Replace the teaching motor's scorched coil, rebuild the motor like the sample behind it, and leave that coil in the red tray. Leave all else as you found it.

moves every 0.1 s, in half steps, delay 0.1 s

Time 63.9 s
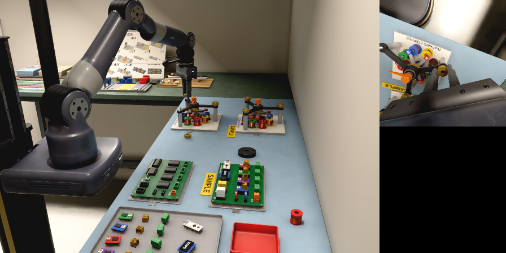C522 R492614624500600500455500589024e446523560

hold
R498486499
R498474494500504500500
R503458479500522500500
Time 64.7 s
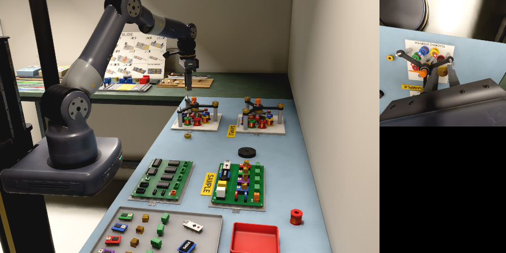C522 R495604613500600500497500600024e444514550

R525508398500608500500
R525514398500606500500
R525516400500606500500
R524520403500608500500
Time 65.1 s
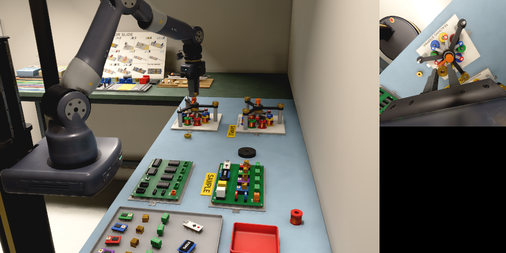C522 R501607590500600500571500570024e445508539

R524526403500608500500
R522540411500606500500
R520558420500608500500
R514572444500608500500
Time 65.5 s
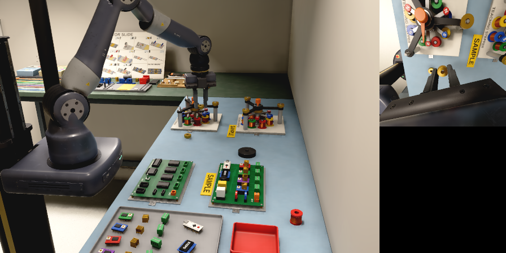C522 R506615570500600500600500495024e449508532

R508578467500604500500
R502574483500586500500
R498558494499560498500
R498538499499532498500
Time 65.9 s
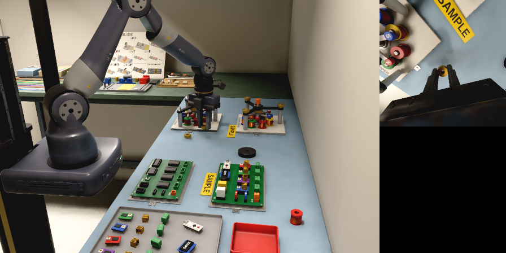C522 R508631564500600500573500431024e457514534

R498524499
R499510498
hold
hold
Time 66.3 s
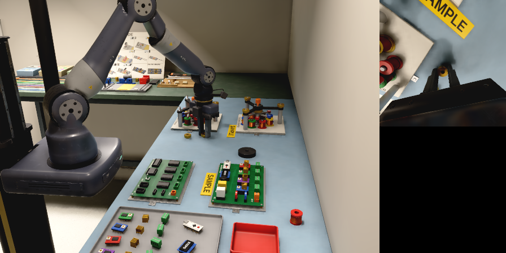C522 R508636564500600500566499425024e458515535

R499500498500500500510
R499500498500500500509
hold
R498498499
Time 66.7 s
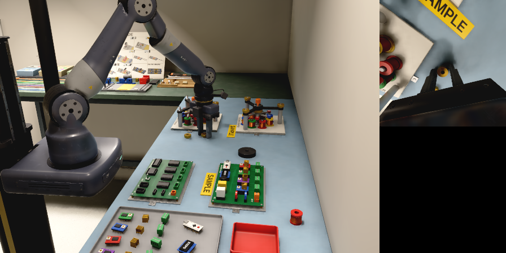C522 R508636564500600500566499425033e458515535

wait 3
R499486498
R499472498502504499500
R498460501502522499500
R500456506500544500500
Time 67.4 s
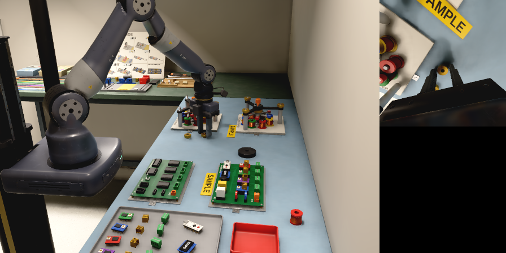C522 R508632564500600500564500423033e456513533

R504452515500570500500
R508448523500592500500
R513450534502600499500
R516456543502602499500
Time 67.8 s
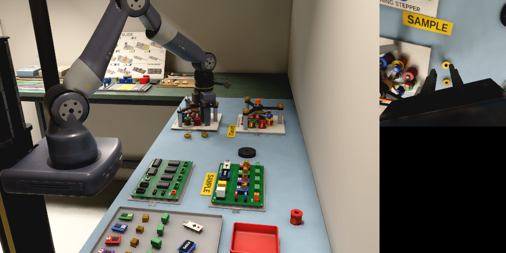C522 R510622568500600500511500401033e453511534

R517462549501602502500
R520468551501602502500
R521474555502604499500
R519478555501602498500
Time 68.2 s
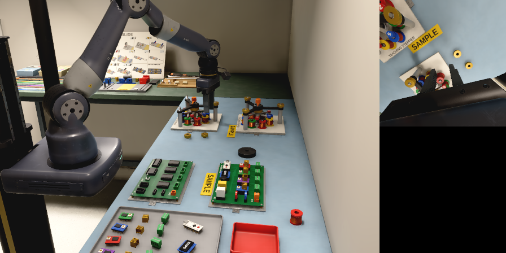C522 R514614580500600500438499422033e454514538

R519482555502602499500
R521484555502604499500
R517490547500602500500
R513498542500598500500
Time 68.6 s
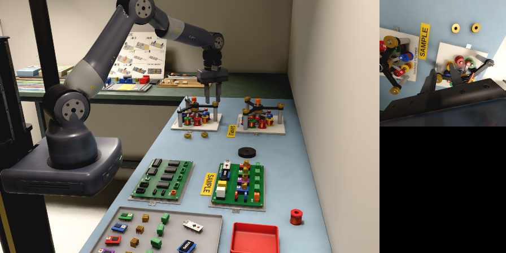C522 R519610592500600500401500488033e457520545

R510508528502580499500
R507516519502558499500
R503524510501530498500
R501530502499510498500
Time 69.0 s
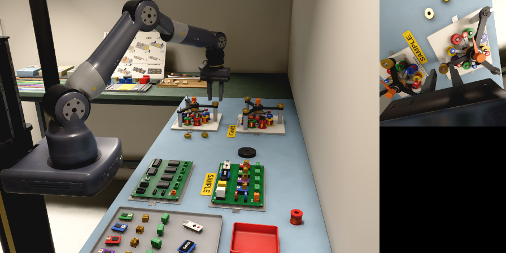C522 R521613598500600500409500540033e460525548

R498520499500502500500
R499506496500500500467
R499498496
hold
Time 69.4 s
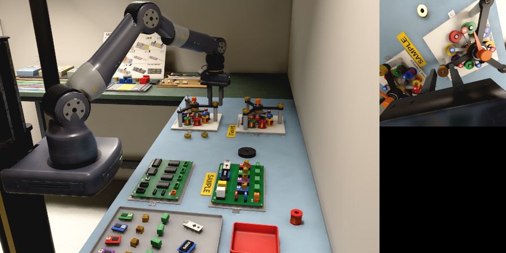C522 R521617598500600500409500542026e460526549

hold
hold
hold
R499498498500450500500
R499496498500400500500
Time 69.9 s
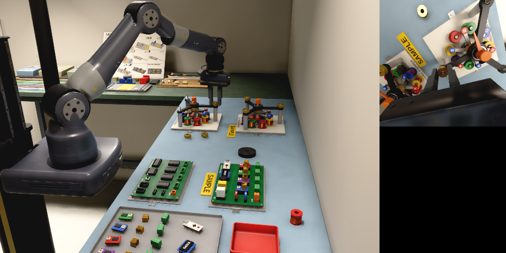C522 R521617598500600500408500538024e460526549

R500496500500382500500
R500496500500384500500
R498496501500382500500
R498496499500382500500
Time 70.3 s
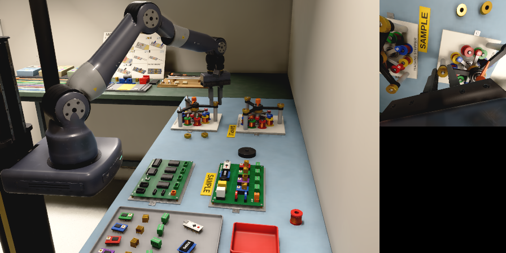C522 R521617598500600500412500453024e460526549

R496496499500384500500
R496496499498382501500
R496496499498382501500
R495496497498384501500
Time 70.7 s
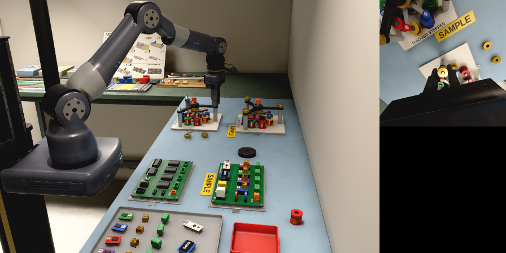C522 R521617599500600500482500402024e460526549

R493496498498384501500
R493496498498382499500
R493496496498382499500
R495496495498382501500
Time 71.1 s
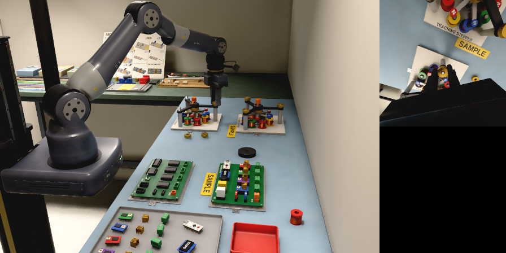C522 R521617599501600501565500424024e460525549

R494496493498382501500
R494496493498382501500
R494496493498382499500
R496496493498384499500
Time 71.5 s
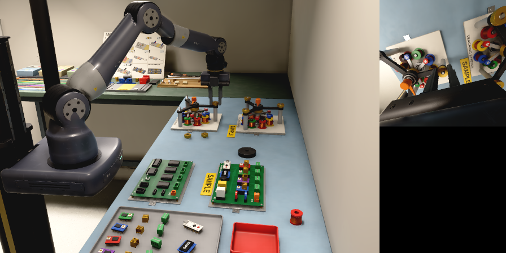C522 R521617599500600501600500504024e460525549

R496496493498384499500
R498496492498384499500
R498496492498382499500
R498496492498384499500
